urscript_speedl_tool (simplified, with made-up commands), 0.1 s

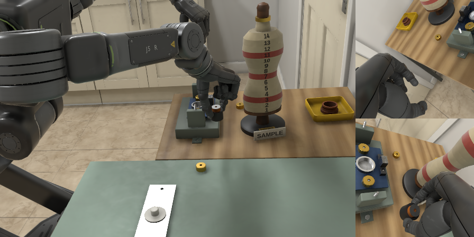R 47 420 794, 0 100 -1, 73 1 68, 14, tips 15 27 124, 15 67 125, 6 45 63, -10 41 57, -22 41 51. L 16 379 1169, 0 100 0, -80 -1 60, 17, tips 15 -24 125, 15 -69 125, 6 -43 74, -10 -40 66, -21 -39 60. Base. Camera 518, -5 48 88, 99 10 0

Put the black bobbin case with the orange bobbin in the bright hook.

right: speedl(in_tool([0.192, 0.100, -0.029, 0.01, -0.03, -0.15]), a=5)
right: rq_move(255)
right: set_thumb([0.000, 0.000, 0.000])
right: set_index([0.000, 0.000, 0.000])
right: set_middle([0.000, 0.000, 0.000])
right: set_ring([-0.009, 0.007, -0.007])
right: set_little([0.000, 0.000, 0.000])
left: speedl(in_tool([0.000, 0.000, 0.000, 0.00, 0.00, 0.00]), a=5)
left: rq_move(211)
left: set_thumb([0.000, 0.000, 0.000])
left: set_index([0.000, 0.000, 0.000])
left: set_middle([0.000, 0.000, 0.000])
left: set_ring([0.000, 0.000, 0.000])
left: set_little([0.000, 0.000, 0.000])
set_base([0.000, 0.000, 0.00])
